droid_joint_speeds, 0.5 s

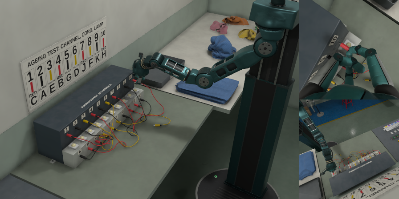R joints 73 42 67 159 52 5, 195 -641 947, -22 -36 -91, -21 93 -32, 13, tips 0 28 104, 7 4 149, -6 4 149. Torso joints 676. Base. Camera 1710 464 2009, -70 -47 -53, -57 82 3

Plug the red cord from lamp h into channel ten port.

[0.01, 0.19, -0.41, -0.05, -0.09, 0.09, 1.00, 0.000, 0.000, 0.000, 0.000, 0.000, 0.000, 0.000, 0.000, 0.000, 0.000, 0.000, 0.000, 0.000]
